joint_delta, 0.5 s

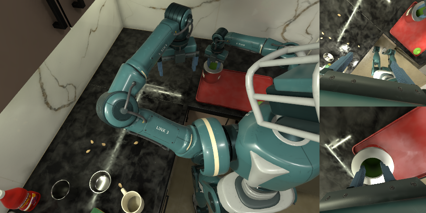R joints 95 -3 -108 44 -74 81 -94, 580 4 94, 1 0 -100, -66 -75 -1, 44. L joints -11 132 46 107 -41 101 -137, 323 259 395, 0 0 -100, 0 -100 0, 110. Torso joints 397. Base. Camera -166 356 927, 54 -2 -84, -14 -99 -7

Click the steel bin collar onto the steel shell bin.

R506506502511501504505508 L501501501498501502499500 T499
